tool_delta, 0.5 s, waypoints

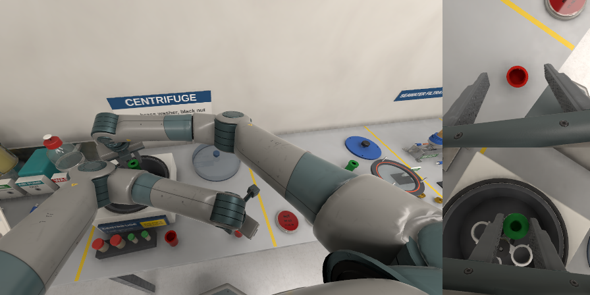R -355 561 456, -18 94 30, 85 0 52, 41. L 70 637 247, 21 94 27, 79 0 -61, 91. Base. Head -18 46. Camera 747, 0 72 69, 100 0 0

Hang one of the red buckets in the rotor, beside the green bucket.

R494500514500500500490 L493500525500500500471 B500500500
